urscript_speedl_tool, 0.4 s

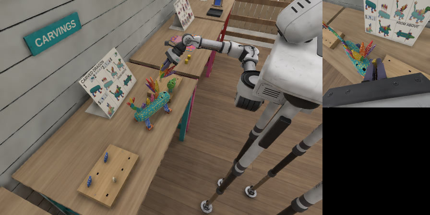R 20 675 991, -63 74 -22, -32 1 95, 7. Base. Camera 933, 1 72 69, 100 -2 0

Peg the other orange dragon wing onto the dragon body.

speedl(in_tool([0.000, 0.000, 0.000, 0.00, 0.00, 0.00]), a=5)
rq_move(255)
set_base([-0.037, 0.041, 0.000])
